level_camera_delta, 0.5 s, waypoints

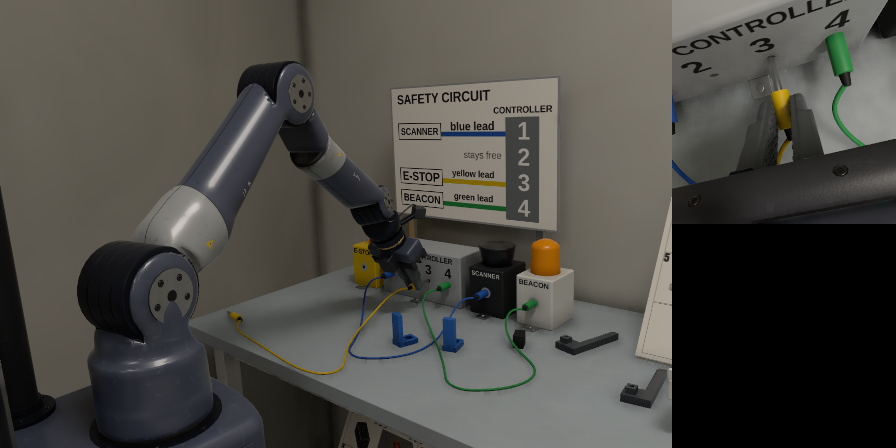R 140 403 1248, 38 84 37, 69 1 -72, 13. Base. Camera 462, -1 21 98, 100 7 0

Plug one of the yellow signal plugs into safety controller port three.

R521500520499499499487 B500500500
